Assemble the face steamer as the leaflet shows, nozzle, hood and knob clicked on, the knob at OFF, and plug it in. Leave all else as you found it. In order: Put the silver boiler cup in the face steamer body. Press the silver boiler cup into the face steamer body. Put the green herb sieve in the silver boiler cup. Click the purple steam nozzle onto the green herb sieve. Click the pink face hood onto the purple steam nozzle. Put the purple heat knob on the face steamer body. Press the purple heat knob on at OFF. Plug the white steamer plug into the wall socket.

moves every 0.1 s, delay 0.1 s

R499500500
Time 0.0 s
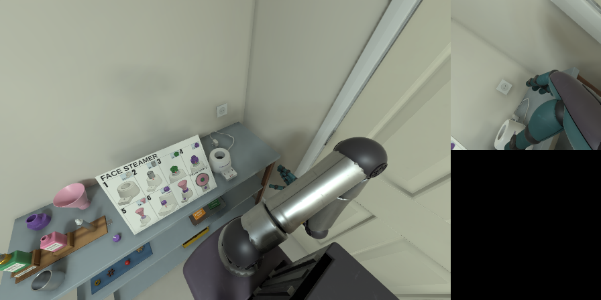C547 R559648347416491553553498585096t515488623i521606624m504606625r487607622l472604602e580570310 E463547

E510500
E535502
E569503
E598505
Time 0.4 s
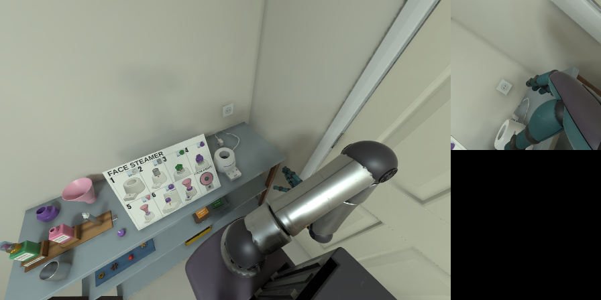C547 R567648343420491559559498580096t515488623i521606624m504606625r487607622l472604602e585570304 E467547

E613506
E608505
E583504
E549502
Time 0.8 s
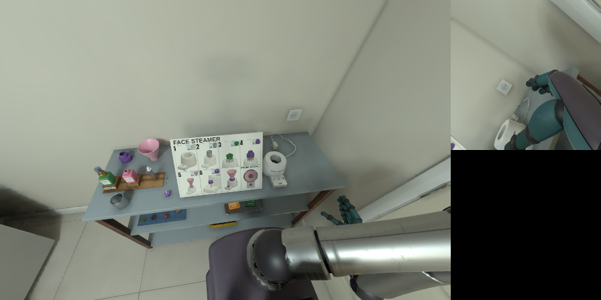C549 R610647303453491588588498547096t515488623i521606624m504606625r487607622l472604602e609570260 E493548

hold
hold
hold
hold
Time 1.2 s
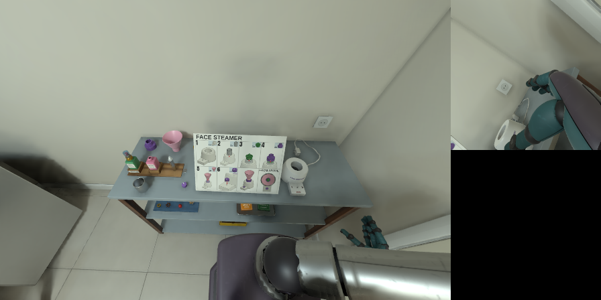C549 R618647290464491593593498536096t515488623i521606624m504606625r487607622l472604602e612570247 E500549

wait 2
R499498500
R499494500e500494500
R499487500e500487500
R499478500e500479500
R499470500e498471501
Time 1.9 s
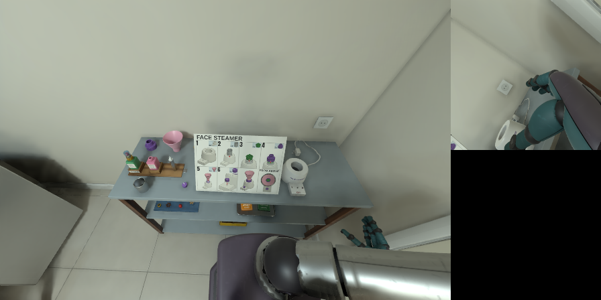C549 R618647290464491593593498536096t515488623i521606624m504606625r487607622l472604602e612569247 E500549

R499465500e496466501
R499466500e497467501
R499469501e499469500
R499471501e501471500
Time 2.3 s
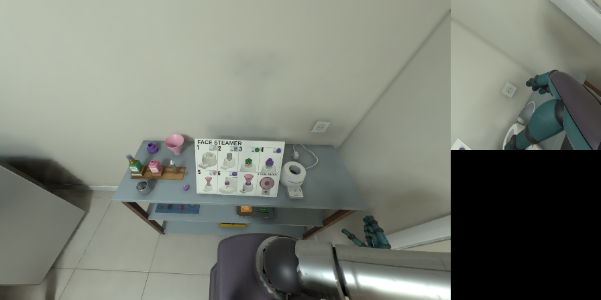C549 R618645290464491593593498536096t515488623i521606624m504606625r487607622l472604602e611568248 E500549

R499471501e501471500
R499470500e500470500
R499470500e500471500
R499471500e500471500
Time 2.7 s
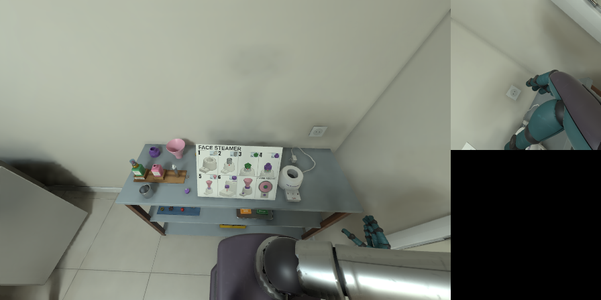C549 R618646290464491593593498536096t515488623i521606624m504606625r487607622l472604602e611568248 E500549

R499472500e500472500
R500475500e501475499
R500480500e504480498
hold
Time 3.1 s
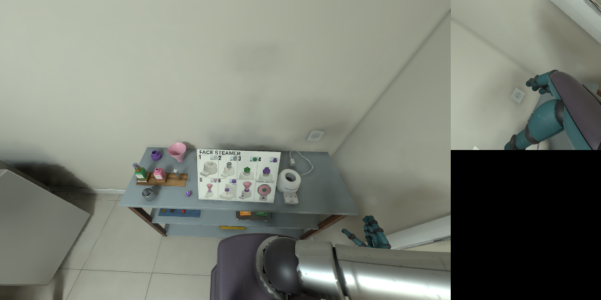C549 R618645290464491593593498536096t515488623i521606624m504606625r487607622l472604602e611568248 E500549

R499494501
hold
hold
hold
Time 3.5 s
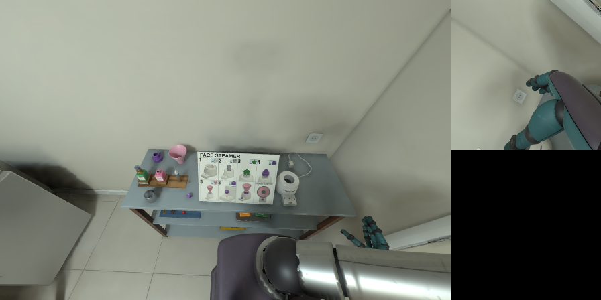C549 R618647290464491593593498536096t515488623i521606624m504606625r487607622l472604602e612570247 E500549

R499499500
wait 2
Ri499500500m500493500r500499500
Ri497500500m500467494r500480501l501492504
Ri495500500m501444473r501448487l503463506
Ri495500500m502448456r502437457l507439486
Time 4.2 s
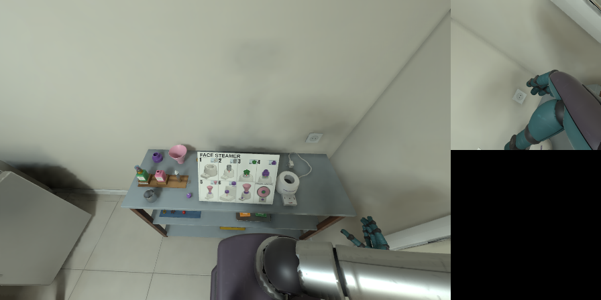C549 R618647290464491593593498536093t515488623i519606624m504585623r487595623l472600605e612570247 E500549

Rm501471460r502456447l507445457
Rm501491478r502484459l505472452
Rm501498493r501498486l501496471
Rm501499494r500500498l500501491
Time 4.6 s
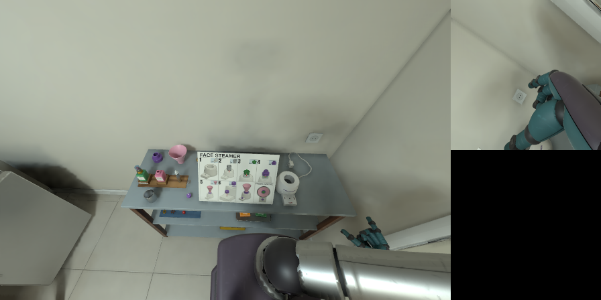C549 R618647290464491593593498536072t515488623i515605624m506544580r490540570l479538565e612570247 E500549

Rm500500495r500500498l500500498
Rr500501496l500500498
hold
hold
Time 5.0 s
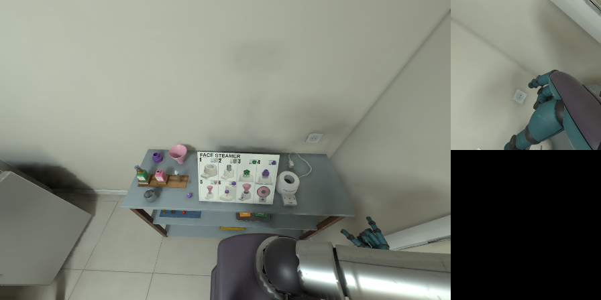C549 R618647290464491593593498536072t515488623i515605624m506544574r490540567l479539560e612570247 E500549

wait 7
R490501509499496499500t500504501i500492501
R480502519497492497500t500512502i500490502
R467504531495486496500t500511501i500491501
R457505540494482494500t500506500i500493500
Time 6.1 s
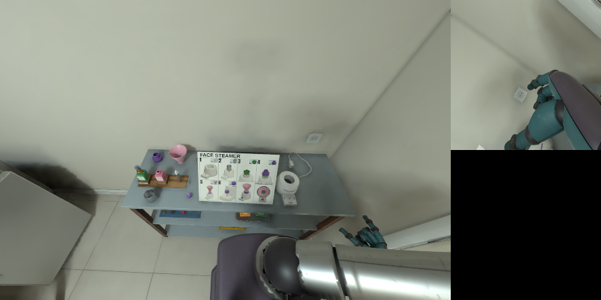C549 R616647292461492592592497539064t515492624i515599625m506544574r490540566l479539559e612570249 E500549

R449506544493479493500t500503500i500495500
R444506546494477493500i500498500
R441506545494476492500t500512501i500489501m500500498r500500499l500500499
R439506544495476492500t500503500i500499500m501500500r500500501l500500501
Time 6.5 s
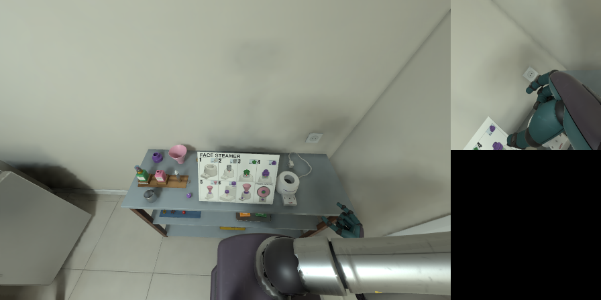C549 R601650304443501582582495557053t515500625i515592625m506544574r490540566l479539559e612568258 E500549

R438507543495476492500t500508500i500490500m500500499r500500499l500500499
R437507542496476492500t500496499i500505499m500500501r500500501l500500501
R436507541496476492500e488494541
R436507540496477492500i500507500
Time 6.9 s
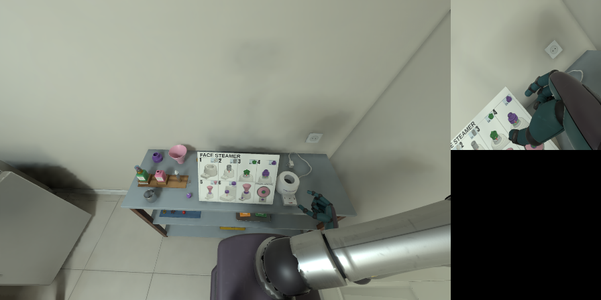C549 R581652318424511564564492577042t515507625i515584626m506544573r490540566l478539559e610566272 E500549

R434507538496478492500
R433507536497479491500
R432507533497480491500
R431507531498481491500
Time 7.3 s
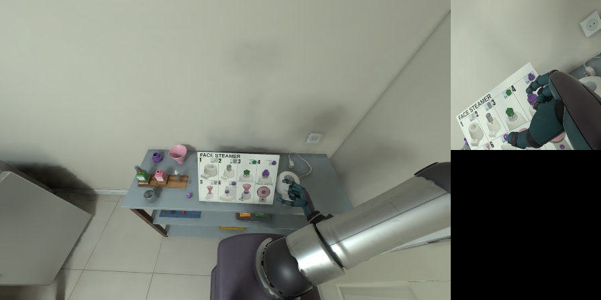C549 R560655329412520543542491590050t515502624i515591625m506544574r490540567l478539560e605564285 E500549

R429507528498482491500
R428507525498483491500
R427506522498484492500
R426506519498485492500
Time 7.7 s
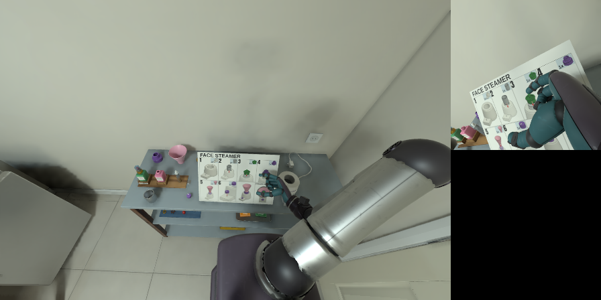C549 R538658338407529524522490597050t515502624i515591625m506544574r490540567l478539560e597563298 E500549

R426505516498486492500
R425505514498487491500
R425505511498487491500
R424505509499488491500
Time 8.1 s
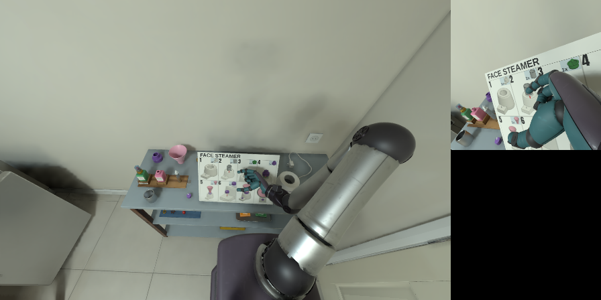C549 R515660344408537508505491599050t515502624i515591625m506544574r490540567l478539560e586563310 E500549

R424505508499489492500
R424505507499490491500
R424506505499490491500
R424506504499491491500
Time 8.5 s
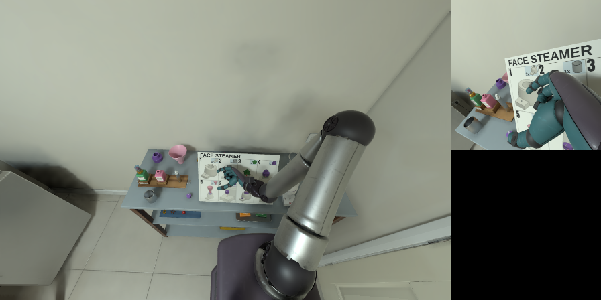C549 R489663347412547495490493599050t515502624i515591625m506544574r490540567l478539560e568562322 E500549

R424506503500492491500
R424506502500492490500
R424507501501493490500
R424508501501493490500
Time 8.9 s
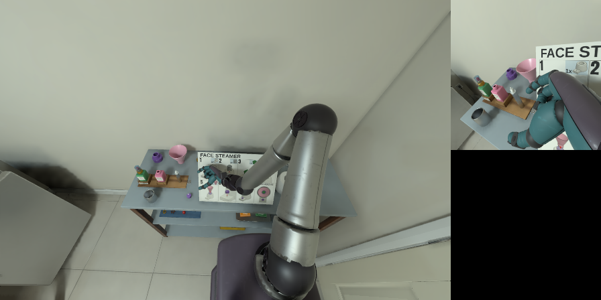C549 R468665348417554487481495598050t515502624i515591625m506544574r490540567l478539560e554562326 E500549

R424510501501494491500
R424511501501494491500
R425514501501494492500
R427516501501495492500
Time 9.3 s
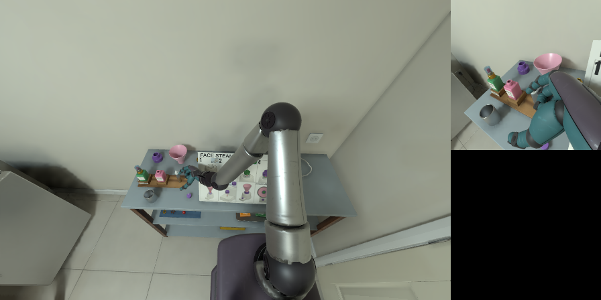C549 R444669348424563481473496596050t515502624i515591625m506544574r490540567l478539560e534563329 E500549

R429521502501495492500
R430524502501495492500
R434529501501495492500
R439530500502495492500
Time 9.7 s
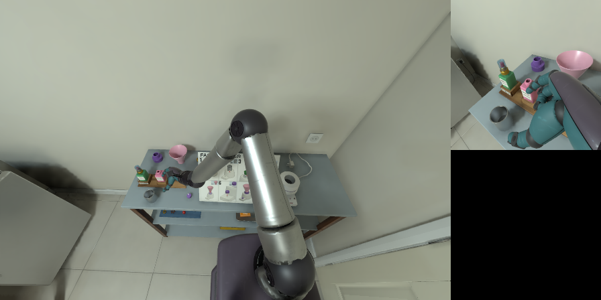C549 R421676349431569477467498594050t515502624i515591625m506544574r490540567l478539560e515569328 E500549

R450527499502496493500
R463521498502497495500
R478512498501498497500
hold
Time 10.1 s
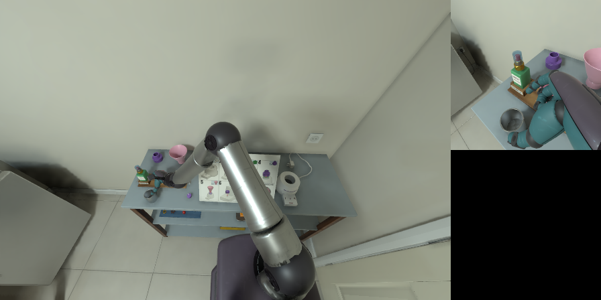C549 R404685349438575475462500593050t515502624i515591625m506544574r490540567l478539560e499577326 E500549

hold
R500500499
hold
hold
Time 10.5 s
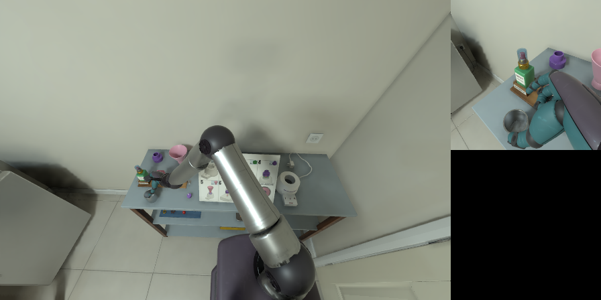C549 R402686349440575474461500592050t515502624i515591625m506544574r490540567l478539560e497578325 E500549

hold
hold
R502498499
hold
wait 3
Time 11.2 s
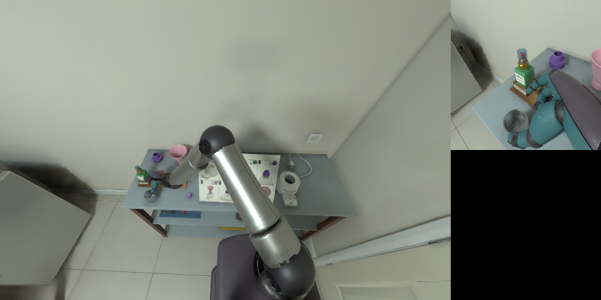C549 R402686349440575475461500592050t515502624i515591625m506544574r490540567l478539560e497578325 E500549

R499507498
R498516497
R495525497
R494529497t500501500
R492529496t500507500i500495500m500500499r500500499l501500499
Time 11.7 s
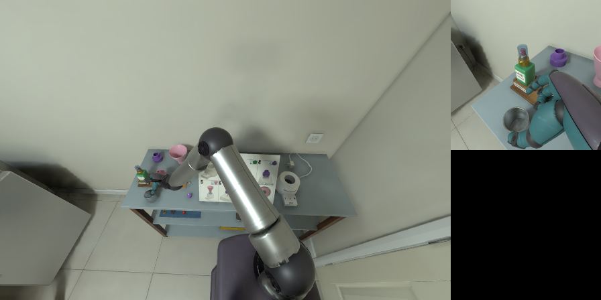C549 R401690349440575475461500592050t515502624i515591625m506544574r490540567l478539560e495581326 E500549

R491527495t500502500i500497500m500500501l501500500e483525499
R491523495t500507500i500494500m500500499l500500499
R491519495t500499500i500501500m500500501l500500501
R494512496l500500501
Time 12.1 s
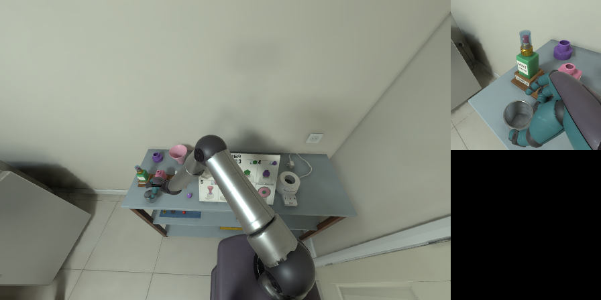C549 R398699348440575474461500592044t515506624i515588626m506544574r490540566l479539559e491589326 E500549

Rt500497500l500500501
hold
R501500499t500505500i500496500l500500499
hold
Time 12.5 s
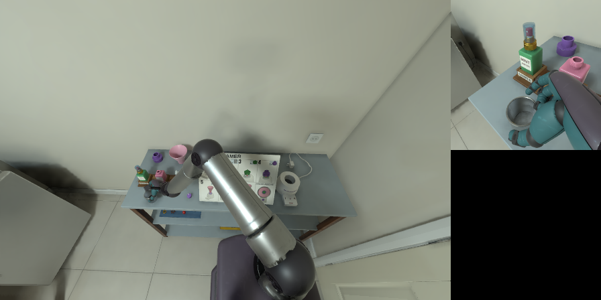C549 R396703347440575474461500592046t515505624i515589626m506544575r490540566l478539560e488592326 E500549

Ri500496500
Rt500504500i500496500
Rt500504500i500495500
hold
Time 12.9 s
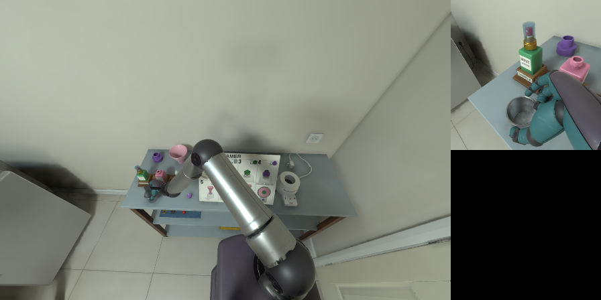C549 R396703347440576475461500592037t516511624i515583626m506544575r490540566l478539559e488592326 E500549

Rt500503500i500495500
Ri500496500m500500499
Rt500510499i501490499m500500497r500500498l501500498
Rt501517498i502484498r500500497
Rt501517498m500500497l501500497
Rt501519497i501482497m500500497r500500497
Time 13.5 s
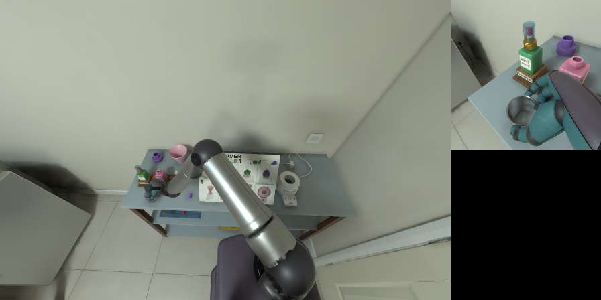C549 R396703347440576475461500592033t515514624i516580625m506544572r490540563l479539557e488592326 E500549

Rm500500497r500500497l501500497
Rm500500497
Rm500500497r500500497l500500498
Rm500500497l500500498
hold
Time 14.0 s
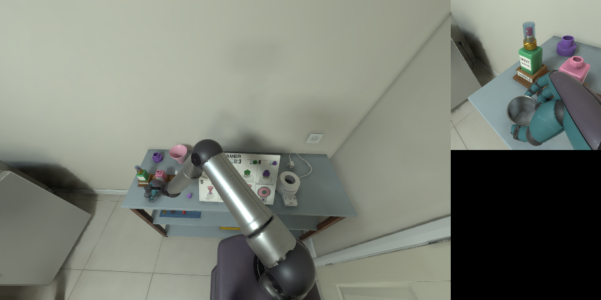C549 R396703347440576475461500592033t515514624i515580625m506544567r490540560l479539554e488592326 E500549

R502497499m500500497r500501498l500501498
R505487501501501500500
R510475504502502501500
R518458507503503502500m500501498r499501499l500501499
R525447510504504502500
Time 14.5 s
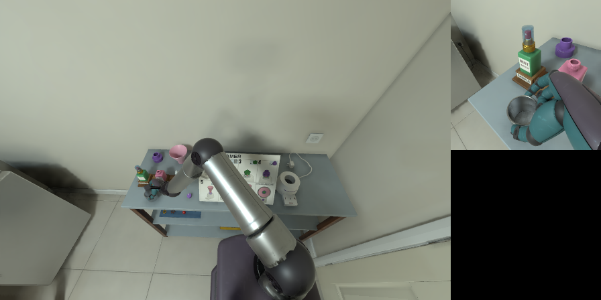C549 R397700347439576476462499592033t515514624i515580625m506544564r491541557l479540552e489590325 E500549

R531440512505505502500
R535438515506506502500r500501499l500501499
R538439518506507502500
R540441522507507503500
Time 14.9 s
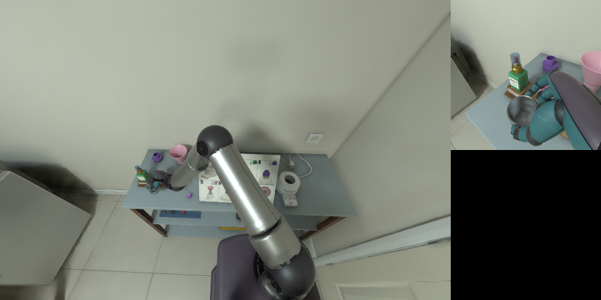C549 R407680352436575484468493594033t515514624i515580625m506545563r490542556l478541551e499570321 E500549

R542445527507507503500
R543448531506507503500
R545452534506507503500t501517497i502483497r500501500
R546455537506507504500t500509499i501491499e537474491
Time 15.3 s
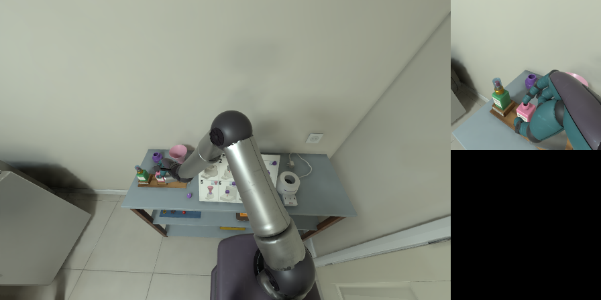C549 R418665360433574493475486596011t516529622i516565623m506545563r490542556l478542551e507560318 E500549

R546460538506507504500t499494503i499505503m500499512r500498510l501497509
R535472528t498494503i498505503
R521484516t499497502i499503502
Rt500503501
